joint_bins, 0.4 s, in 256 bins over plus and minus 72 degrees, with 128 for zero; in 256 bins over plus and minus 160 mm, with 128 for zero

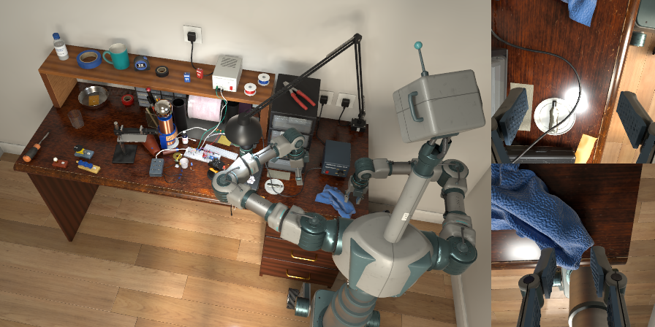R joints 97 10 -93 110 87 -89 100, 378 52 81, 3 -1 -100, -1 -100 1, 36. L joints 86 71 -70 121 100 -89 -34, 416 285 144, 0 -24 -97, -99 -10 2, 88. Torso joints 255. Base. Camera -686 367 1560, 62 8 -78, 17 -98 3

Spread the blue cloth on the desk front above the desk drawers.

130 122 128 112 134 126 67 125 129 121 123 135 117 119 151 233 129 128 128 128
